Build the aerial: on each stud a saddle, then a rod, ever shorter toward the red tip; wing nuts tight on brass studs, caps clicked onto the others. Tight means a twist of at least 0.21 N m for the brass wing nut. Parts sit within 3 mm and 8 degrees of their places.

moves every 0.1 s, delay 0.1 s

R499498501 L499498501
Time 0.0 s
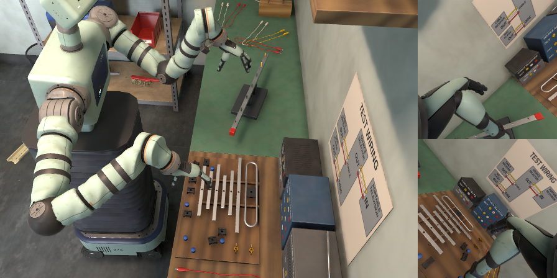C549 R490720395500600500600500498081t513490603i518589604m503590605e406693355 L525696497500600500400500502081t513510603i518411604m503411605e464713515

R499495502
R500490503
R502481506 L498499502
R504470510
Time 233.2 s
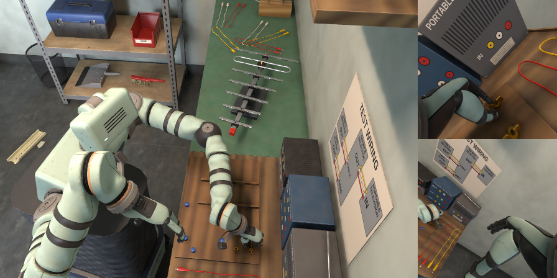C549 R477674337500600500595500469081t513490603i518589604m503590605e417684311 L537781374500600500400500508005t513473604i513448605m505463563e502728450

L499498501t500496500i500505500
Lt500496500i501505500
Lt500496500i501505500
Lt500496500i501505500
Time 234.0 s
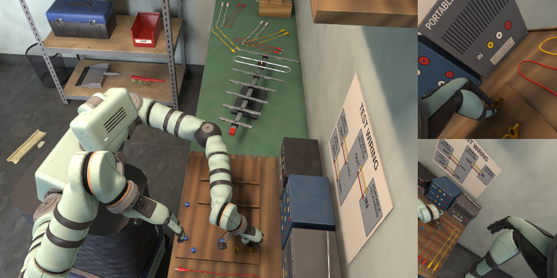C549 R477674337500600500595500469081t513490603i518589604m503590605e417684311 L537781374500600500400500508000t513468604i514455606m505463562e502728450

Lm500500497
Lm500500497
Li501510496
Lm500500497
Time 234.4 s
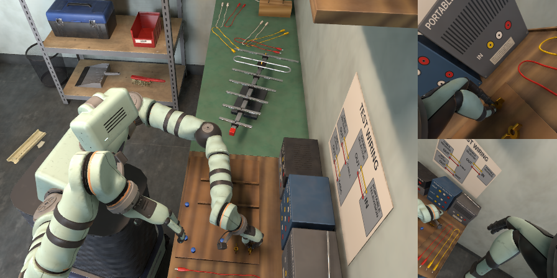C549 R477674337500600500595500469081t513490603i518589604m503590605e417684311 L537781374500600500400500508000t513467604i515456605m505463558e502728450

hold
hold
Lt502490497m500500498
hold
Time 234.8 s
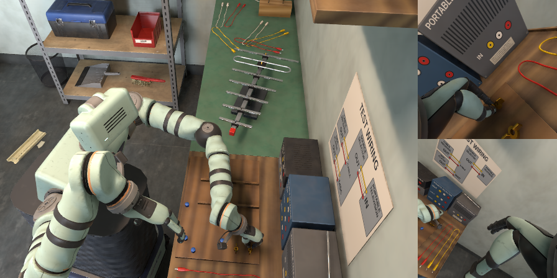C549 R477674337500600500595500469081t513490603i518589604m503590605e417684311 L537781374500600500400500508000t512467604i514456605m505463554e502728450

hold
Lm500499498
hold
L500499502
hold
L499498502
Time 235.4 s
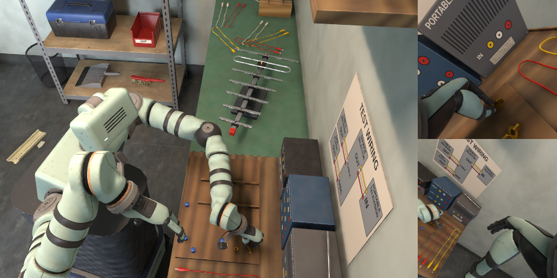C549 R477674337500600500595500469081t513490603i518589604m503590605e417684311 L538782374500600500400500508000t512467604i514456605m505462553e502728451

L499498502
hold
L499498502
L500495505
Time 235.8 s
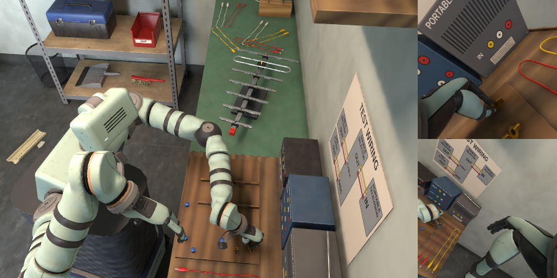C549 R477674337500600500595500469081t513490603i518589604m503590605e417684311 L538781375500600500400500508000t512467604i514456605m505462553e502728451

L501490511499501500500
L502483521
L504477531500502499500
L506474539500502499500
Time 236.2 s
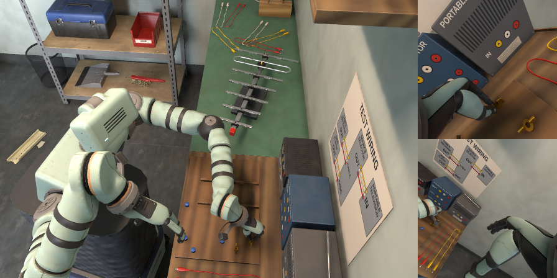C549 R477674337500600500595500469081t513490603i518589604m503590605e417684311 L539777381500600500400500509000t512467604i514456605m505462553e504726457

L507472544500502500500
L507472545500502500500
L507472545500502499500
R499498501 L507472545501503500500
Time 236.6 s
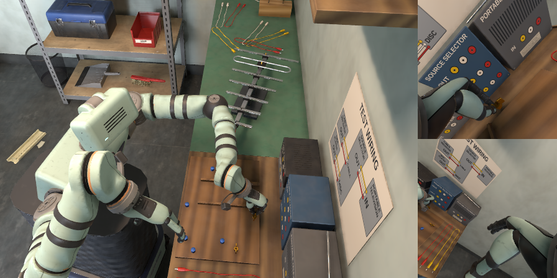C549 R477674337500600500595500469081t513490603i518589604m503590605e417684311 L542765399502600499401502513000t512466604i514456605m505462553e508719475

L507473546501503500500
L507475547500502500500t503490496e492487544
L507479548500502500500e490491542
L508485550500503500500e488498542
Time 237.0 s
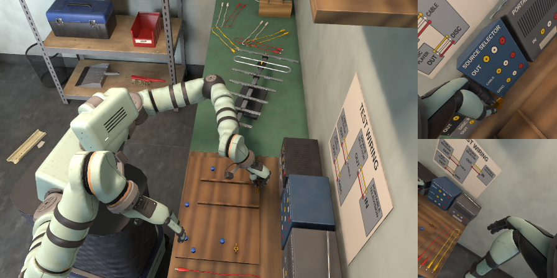C549 R477674337500600500595500469081t513490603i518589604m503590605e417684311 L546755419503600499401503517000t513466604i514456605m505462553e506714495

L509491551500503499500e485501543
L509494551500502499500
L508497551500502500500
L508498551500503500500
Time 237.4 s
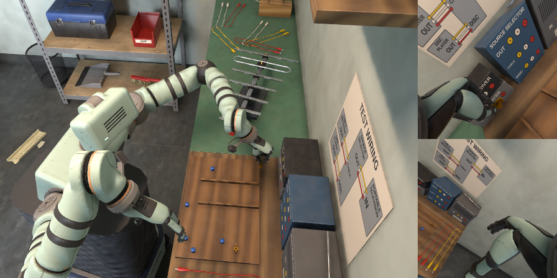C549 R477674337500600500595500469081t513490603i518589604m503590605e417684311 L550752441504600498402505521000t513466604i514456605m505462553e499713515

L508499551500503499500
L508499551500502499500
L508498550500502499500
L508498550500503499500
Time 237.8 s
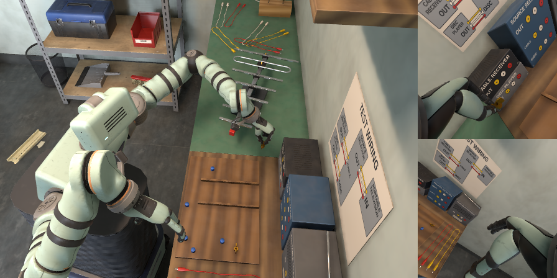C549 R477674337500600500595500469081t513490603i518589604m503590605e417684311 L555752467506600497403506525000t513466604i514456605m505462553e485713534

L507498550500503499500
L508498551500502499500
L508498551500502499500
L508498550500503499500
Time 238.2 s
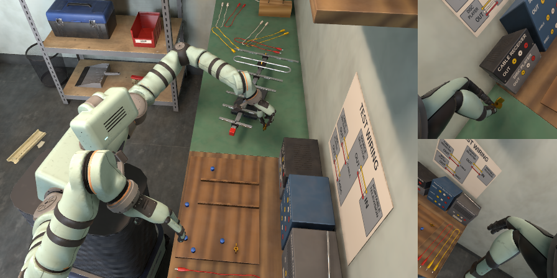C549 R477674337500600500595500469081t513490603i518589604m503590605e417684311 L558752486507600497405508529000t513466604i514456605m505462553e477711541

L508498549500503499500
L507498544
L505498537501502499500
L503499526
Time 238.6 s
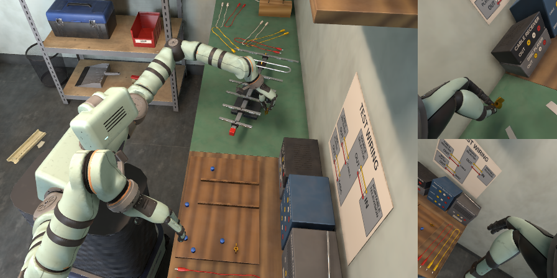C549 R477674337500600500595500469081t513490603i518589604m503590605e417685311 L562752507508600496406509532000t513466604i514456605m505462553e469709545

L501498515
L500498507500500500500
hold
hold
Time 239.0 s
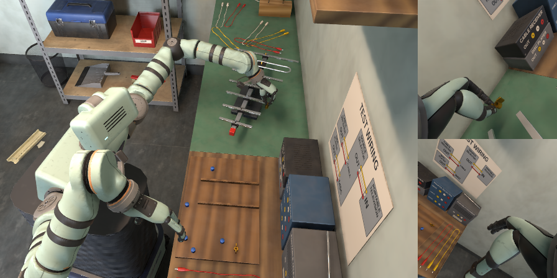C549 R477674337500600500595500469081t513490603i518589604m503590605e417685311 L563752513508600496406509533000t513466604i514456605m505462553e468709546

hold
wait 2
L498498498
hold
L499498499
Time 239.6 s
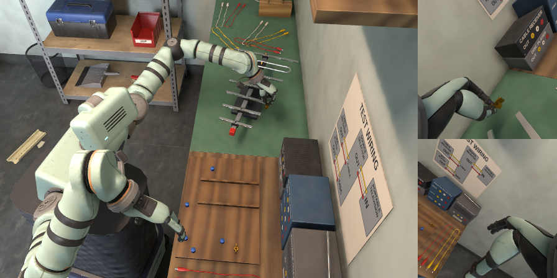C549 R477674337500600500595500469081t513490603i518589604m503590605e417684311 L563752512508600496406509533000t513466604i514456605m505462553e468709546

hold
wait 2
B499505500
B497514500
B495523500
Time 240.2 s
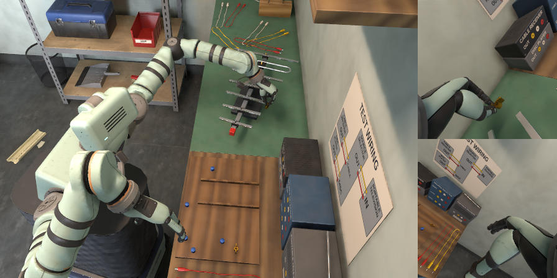C549 R477674337500600501595500469081t513490603i518589604m503590605e418684312 L563751513508600497406509533000t513466604i514456605m505462553e468709547

L499500505499501500500 B494532500
B492541500
B490548500
B489554500
